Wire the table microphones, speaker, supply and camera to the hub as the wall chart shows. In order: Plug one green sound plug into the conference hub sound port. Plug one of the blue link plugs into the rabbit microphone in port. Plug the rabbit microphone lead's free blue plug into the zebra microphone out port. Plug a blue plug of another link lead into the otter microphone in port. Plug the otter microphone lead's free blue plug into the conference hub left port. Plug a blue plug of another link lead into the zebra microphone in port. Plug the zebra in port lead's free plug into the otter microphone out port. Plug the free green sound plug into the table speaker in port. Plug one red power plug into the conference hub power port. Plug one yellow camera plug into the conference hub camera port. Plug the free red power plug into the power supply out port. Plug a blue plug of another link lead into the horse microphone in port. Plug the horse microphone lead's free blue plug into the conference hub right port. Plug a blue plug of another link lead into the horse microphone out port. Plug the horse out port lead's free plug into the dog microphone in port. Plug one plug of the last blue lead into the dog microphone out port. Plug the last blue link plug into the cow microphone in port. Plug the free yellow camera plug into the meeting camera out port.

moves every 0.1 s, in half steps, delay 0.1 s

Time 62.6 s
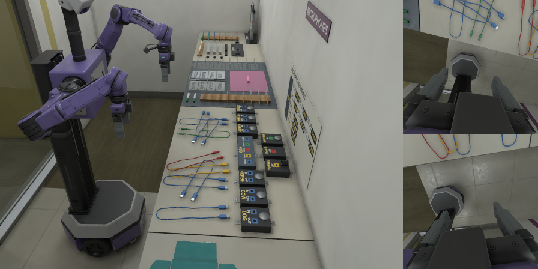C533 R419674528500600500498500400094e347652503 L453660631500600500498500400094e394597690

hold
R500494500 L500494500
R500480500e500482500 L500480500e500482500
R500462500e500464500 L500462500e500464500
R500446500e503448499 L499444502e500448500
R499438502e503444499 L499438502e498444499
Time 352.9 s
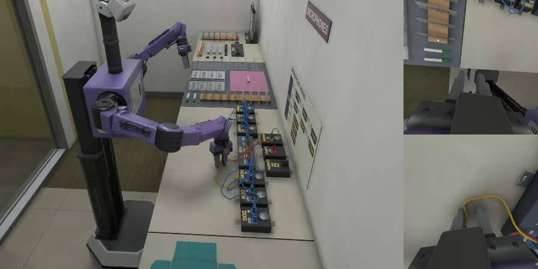C533 R519738553500600500593500538026e468657491 L476676705519596477488479403028e398672718

R491442451500522500500e474466456
R485458421500536500500e462472441
R481478397500546500500e447484427
R481494387500550500500e443490429
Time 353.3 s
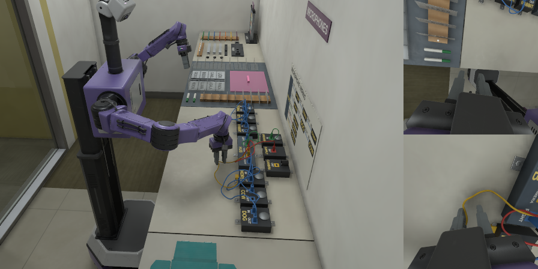C533 R518729544500600500597500524026e463652482 L476676705519595477488479403028e398672718

R481502397499546502500e447496439
R485504421499536502500
R491502451499522502500
R495502475
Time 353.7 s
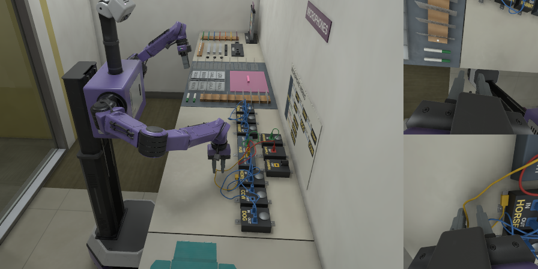C533 R515729528500600500600500500026e455651473 L476676705519596477488479403028e398672718

R498500492500504500500
R499500497
hold
hold
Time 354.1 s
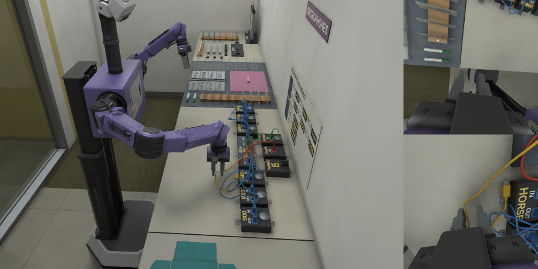C533 R515729526500600500600500497026e454651473 L476676705519596477488479403028e398672718

R500500500500500500534
hold
hold
hold
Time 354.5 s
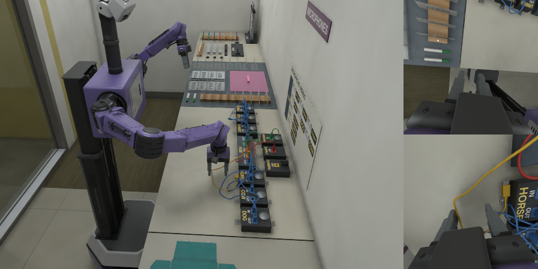C533 R515729526500600500600500497060e454651473 L476676705519596477488479403028e398672718

R500494500
R500482500
R503462499
R504436501
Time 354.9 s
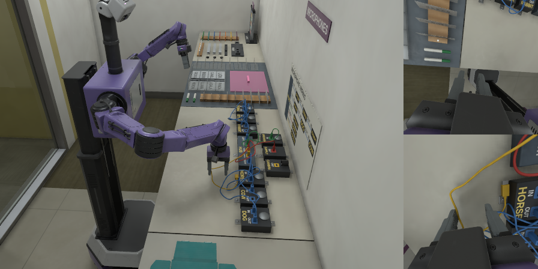C533 R515727526500600500600500497060e454650472 L476676705519596477488479403028e398672718

R513424502e499472502
R526424505e508476510
R548444510
R574466518
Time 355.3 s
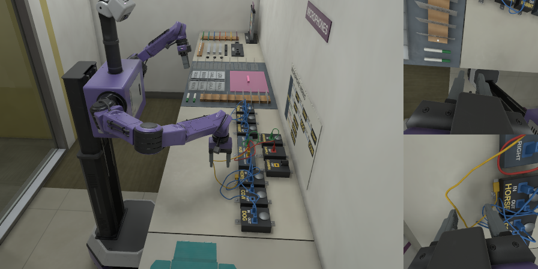C533 R518715527500600500600500497060e455646474 L476676705519596477488479403028e398672718

R587492521499500502460
R586510523500500500460
R567532518498500499460
R544554512499500497480e531532540
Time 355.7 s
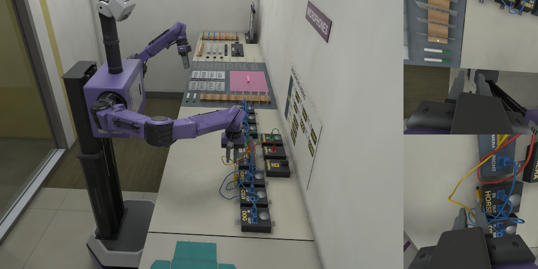C533 R532715530499600500600501497012e464646484 L476676705519596477488479403028e398672718

R523566505e517538521
R509560501e509536508
R503540499
R500522500500500500500
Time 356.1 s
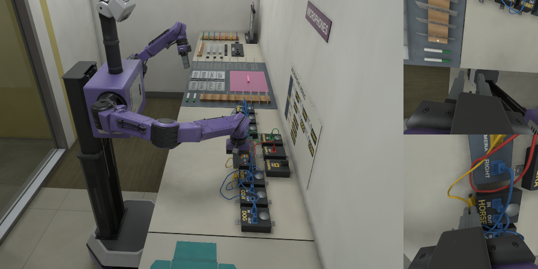C533 R535725531500600500600500497003e466652487 L476676705519596477488479403028e398672717

R500510500
hold
hold
hold
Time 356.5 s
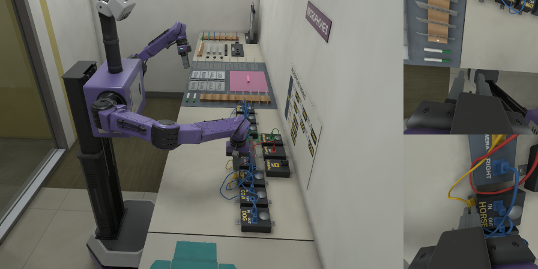C533 R535726531500600500600500497003e466652487 L476676705519596477488479403028e397672717

R489496502
R475494505
R447494515
R420498527
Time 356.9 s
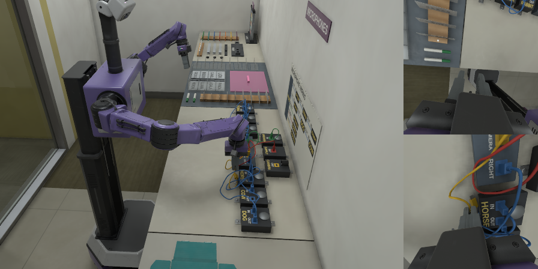C533 R532725532500600500600500497003e465651485 L476676705519596477488479403028e397672717

R402508541e476492467
R398518550
R404526552
R417528551
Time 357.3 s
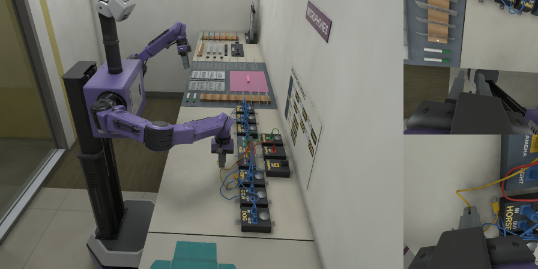C533 R516727539500600500600500497003e461650480 L476676705519596477488479403028e398672718

R438522540
R457516529500500500540
R476508515500500500540
R488506507500500500540
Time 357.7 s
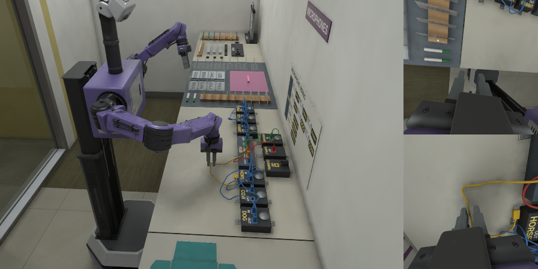C533 R507731545500600499600500497043e461649480 L476676705519596477488479403028e398672718

R497502501502500501527
hold
hold
hold
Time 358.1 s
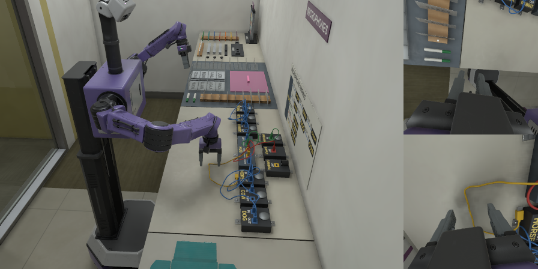C533 R507731545500600500600500497070e461649480 L476676705519596477488479403028e398672718

hold
R504492498e500502500
R510480495e496498495
R522464488500506500500e498492499
R532454480500514500460
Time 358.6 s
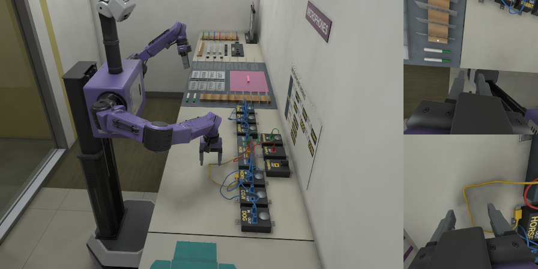C533 R508728544500600500600500496070e460649479 L476676705519596477488479403028e398672718

R540458479500530500460
R541472477498548499460
R542486480498568499470
R545496479500582500500e508490513
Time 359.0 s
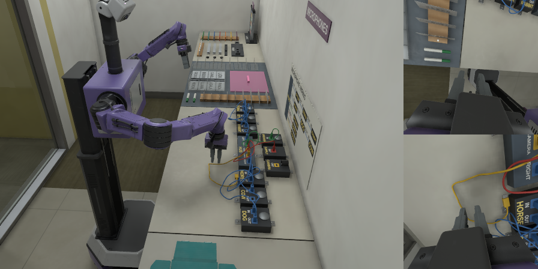C533 R515723541500600500596500473000e461645480 L476676705519596477488479403028e398672718

R548502479500588500500e512492518
R546504477500590500500e512494518
R546504477500592500500e515490522
R546504477500592500500e513492520
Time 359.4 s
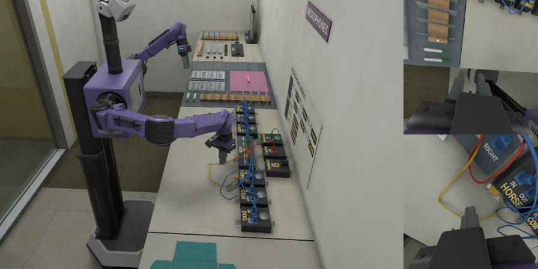C533 R523723537499600500570500429000e463644483 L476676705519596477488479403028e398672718

R546504480500592500500e513496520
R545504479500590500500
R544508481498586499500
R538514482498578499500
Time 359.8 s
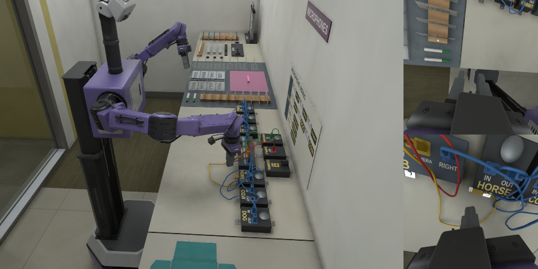C533 R530724534499600500525500403000e465643487 L476676705519596477488479403028e398672718

R530532486498558499500
R520546492501540498500e513522516
R510552495e509528508
R504544498e507526504
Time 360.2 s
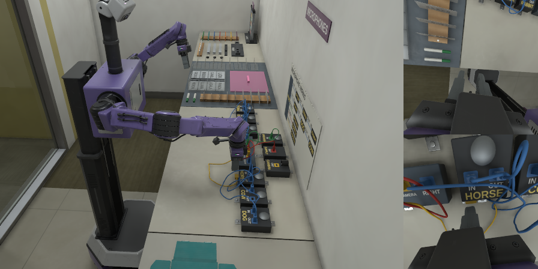C533 R534730532500600500497500400000e468645491 L476676705519596477488479403028e398672718

R501534498e505520503
R500526500
R498522499500500500500
R500516500
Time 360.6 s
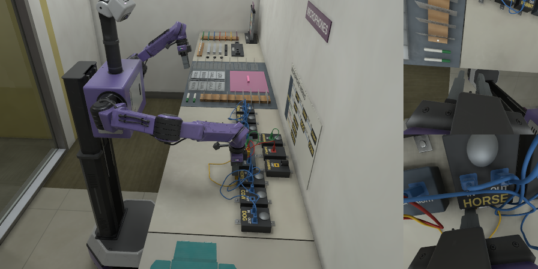C533 R534736532500600500497500400000e468648491 L476676705519596477488479403028e398672718

hold
R500504500
R496504499
R492504502
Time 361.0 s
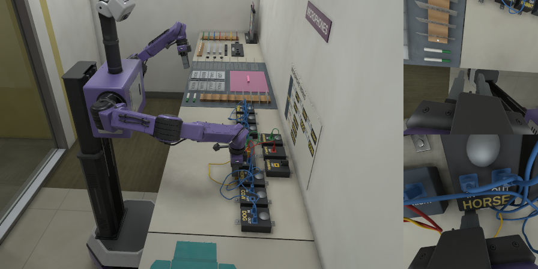C533 R534736532500600500496500400000e468649491 L476676705519596477488479403028e398672718

R483504503500498500500
R472506506500496500500
R463506509499494502500
R457506510501494503500
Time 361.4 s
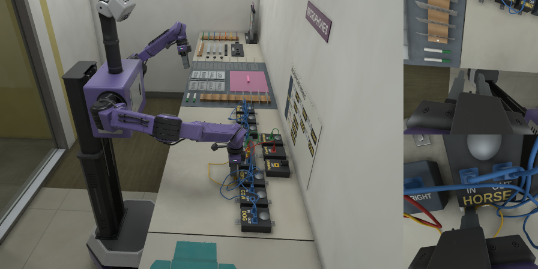C533 R531736533501600500498500400000e467647490 L476676705519596477488479403028e398672718

R455504511501494503500
R456504512502494501500e487496480
R459504511502494501500e487500480
R466504509500494500500
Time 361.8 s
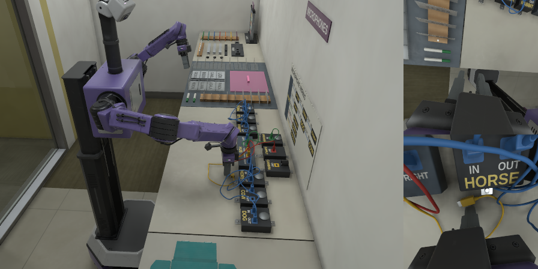C533 R524737535500600500501500400000e465646486 L476676705519596477488479403028e398672718

R474498507
R481498504
hold
hold
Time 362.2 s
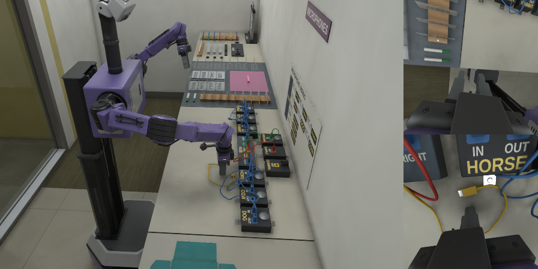C533 R520737536500600500503500400000e464645485 L476676705519596477488479403028e398672718

hold
hold
R500486500500500500540
R500468500500500500540
R502434501500506500537
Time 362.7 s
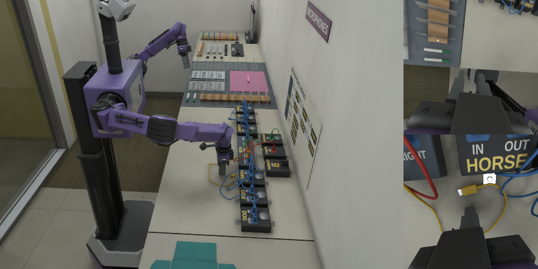C533 R520736536500600500503500400027e464644485 L476676705519596477488479403028e398672718

R503410499502514501500e487458494
R510404499502532501500e486454496
R513418499502552501500e488460500
R518444498502570501500
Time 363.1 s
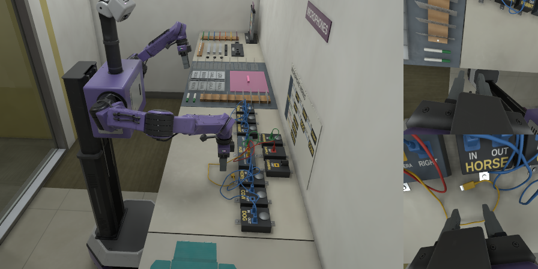C533 R521722536500600501492501400049e461637484 L476676705519596477488479403028e398672718

R521468497503582502500
R524482496503588502500
R524490496503592502500e507482519
R527490496503592502500e507484519
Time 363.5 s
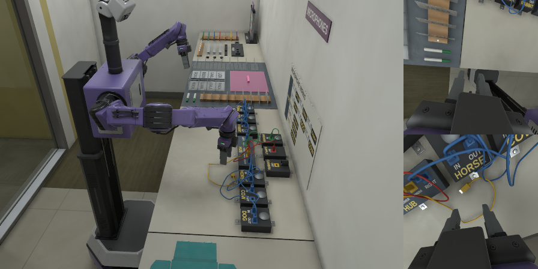C533 R525716535500600502448502414049e462632487 L476676705519596477488479403028e398672718

R525492498503592502500e508488520
R527494496503592502500e507484522
R524500496502590504500e509488523
R521522497502584504500e513498523
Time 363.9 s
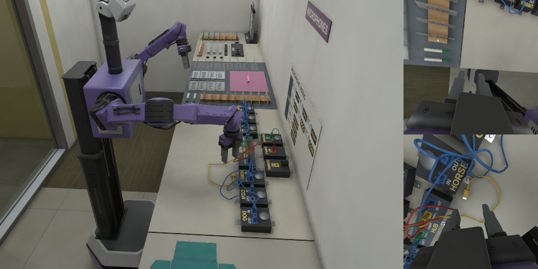C533 R529715535500600504412502452049e463630490 L476676705519596477488479403028e398672718

R518544498502572504500
R514556497502552501500
R508552498502532501500
R506532499500516500500
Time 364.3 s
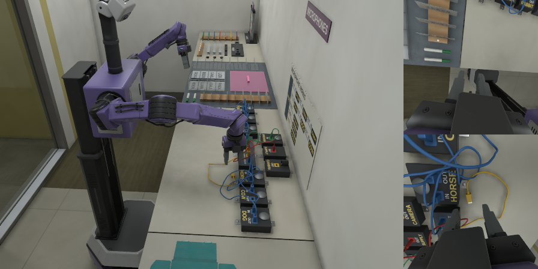C533 R532722534499600505401500490049e466632493 L476676705519596477488479403028e398672718

hold
R500504500
hold
hold
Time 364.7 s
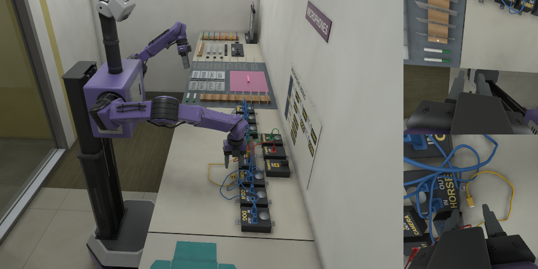C533 R532725534499600505400500494049e467633494 L476676705519596477488479403028e398672718

R498524499500490500474
R498548499500482500500
R498562499e512538503
R498560499e511538502
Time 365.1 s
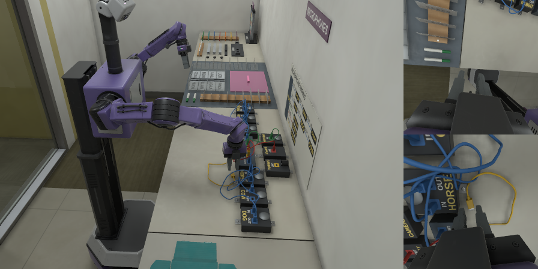C533 R532731534499600505401500487023e468636495 L476676705519596477488479403028e398672718

R500546500
R500532500
R500518500
hold
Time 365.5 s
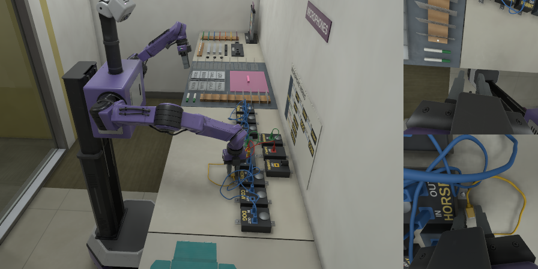C533 R532737534499600505401500487023e469640495 L476676705519596477488479403028e398672718

hold
hold
R498500499500498500477
hold
hold
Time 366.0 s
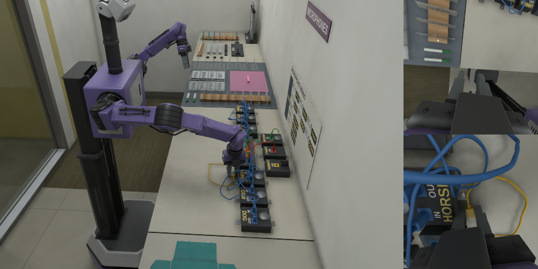C533 R532737534499600505401500486015e469640495 L476676705519596477488479403028e398672718

R500500500
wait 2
R499492502
R496486502
R484482506504496501500
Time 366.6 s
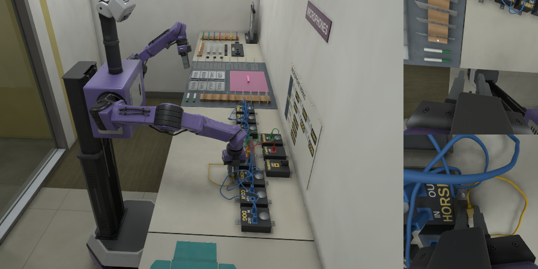C533 R532736534499600505401500486015e469639495 L476676705519596477488479403028e398672718

R469484511506492502500
R455492518511486502500
R448502521511484502500e483500467
R457512518509488501500e488504475
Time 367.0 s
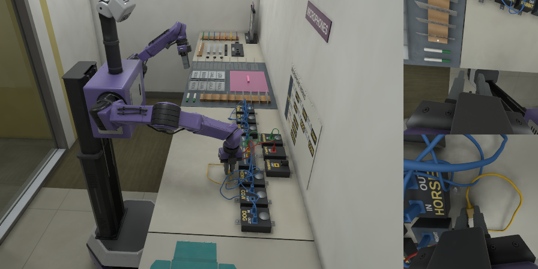C533 R526735537498600510402500479015e466637491 L476676705519596477488479403028e398672718

R471518512506492502500
R485516505
R493510503
hold
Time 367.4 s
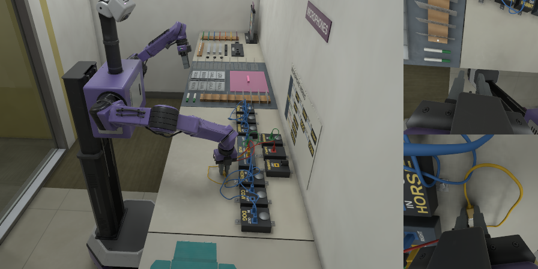C533 R522737538497599512403500476015e466638489 L476676705519596477488479403028e398672718

hold
hold
R500500500500500500519
R500498500
hold
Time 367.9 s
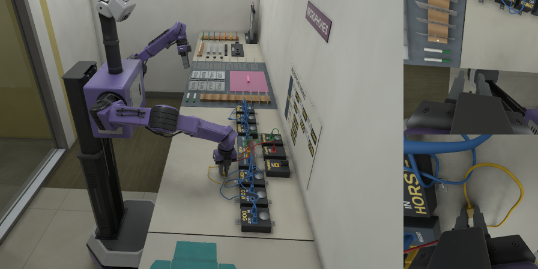C533 R522737538497599512403500476031e466638489 L476676705519596477488479403028e398672718

hold
hold
hold
hold
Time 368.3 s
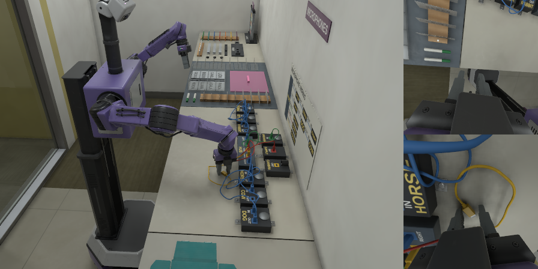C533 R522737538497599512403500476034e466638489 L476676705519596477488479403028e398672718

R497500501
R493500500
R484500502
R476500504
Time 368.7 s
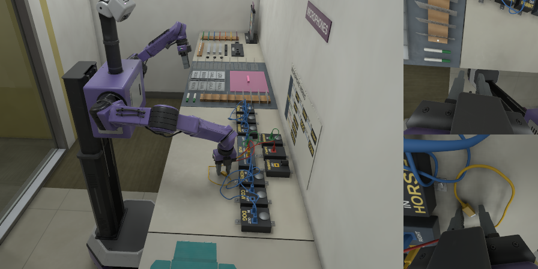C533 R521737538497599512403500476034e465638489 L476676705519596477488479403028e398672718

R473500504
R471500505
R476502504
R483500501
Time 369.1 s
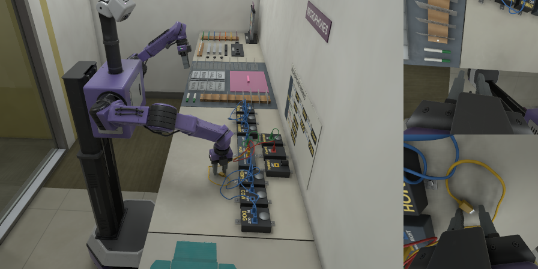C533 R516737539497599512403500476034e464636488 L476676705519596477488479403028e398672718

R492490502
R497478501502498501516e492496490
R502464501508494505500e489500483
R504454501517490511500e486512474
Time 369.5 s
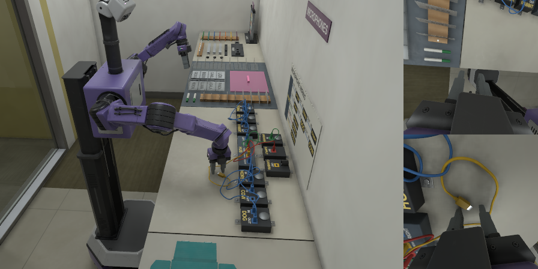C533 R515735539496599513403500475050e463635486 L476676705519596477488479403028e398672718

R506456499532480521500
R504466498545472527500
R505474496557466533500
R505476496566464534500
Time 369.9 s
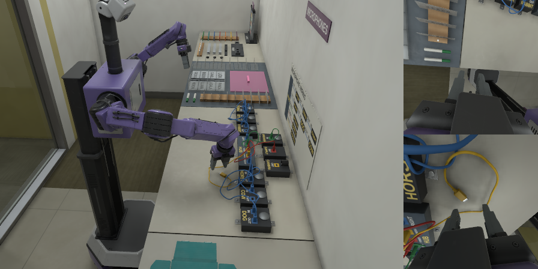C533 R516728539480593532408494461050e462642482 L476676705519595477488479403028e398672718

R505478496568466531500
R504478498566470527500
R504482498553478518500
R503488499537486512500
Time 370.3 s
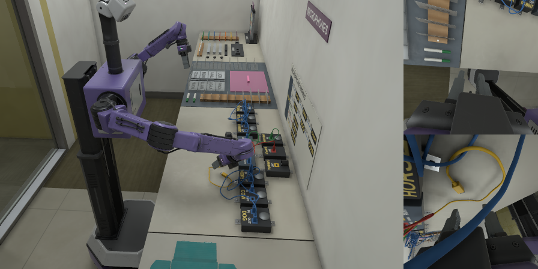C533 R517725538459571557417497444050e465654485 L476676705519596477488479403028e398672718

hold
R500498500509498504500
hold
hold
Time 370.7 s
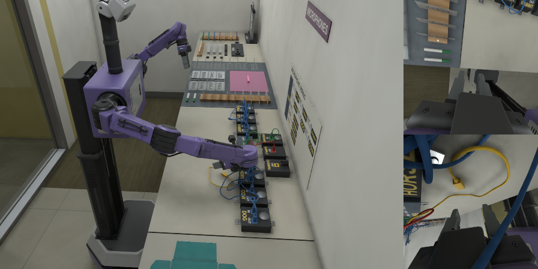C533 R517724538455564562419500441050e466657487 L476676705519596477488479403028e398672718

hold
R505504496498502499481
R513510494497506498500
R525520488493510496500e501510506
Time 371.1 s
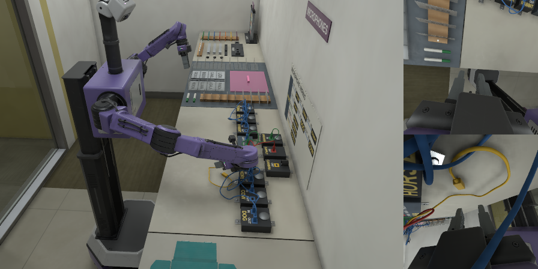C533 R518724538456564562418500442031e466657487 L476676705519596477488479403028e398672718

R534526484492514495500e504518508
R533526483492516495500
R526524486493514496500
R515534491
